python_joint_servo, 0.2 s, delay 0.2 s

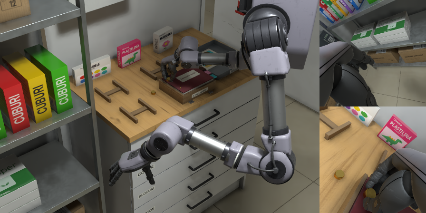R joints -8 13 92 -12 -55 45, 424 -404 72, 0 2 -100, 82 -57 -1, 15, tips 14 31 124, 22 61 125, 5 61 125, -12 41 57, -27 39 52. L joints -20 23 123 14 -65 14, 381 348 179, 0 0 -100, -100 0 0, 96, tips 15 12 123, 26 -105 124, 5 -106 125, -16 -106 122, -40 -102 103. Torso joints 781. Base. Camera 66 1365 1239, 18 -79 -59, -98 -22 0
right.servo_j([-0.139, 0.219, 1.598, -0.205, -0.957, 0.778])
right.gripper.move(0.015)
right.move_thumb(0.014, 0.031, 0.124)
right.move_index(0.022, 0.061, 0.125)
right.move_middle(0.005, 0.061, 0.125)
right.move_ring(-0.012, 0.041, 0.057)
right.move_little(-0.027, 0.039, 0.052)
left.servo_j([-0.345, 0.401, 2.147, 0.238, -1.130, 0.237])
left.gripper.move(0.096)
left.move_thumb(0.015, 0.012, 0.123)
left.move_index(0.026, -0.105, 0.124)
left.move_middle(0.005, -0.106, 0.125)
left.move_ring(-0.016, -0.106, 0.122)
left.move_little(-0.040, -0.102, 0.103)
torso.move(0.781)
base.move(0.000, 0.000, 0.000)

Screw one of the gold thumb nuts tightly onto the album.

right.servo_j([0.082, 0.064, 1.345, -0.588, -1.416, 1.606])
right.gripper.move(0.000)
right.move_thumb(0.016, 0.041, 0.121)
right.move_index(0.022, 0.055, 0.124)
right.move_middle(0.005, 0.057, 0.123)
right.move_ring(-0.012, 0.043, 0.056)
right.move_little(-0.027, 0.040, 0.051)
left.servo_j([-0.346, 0.403, 2.147, 0.240, -1.129, 0.238])
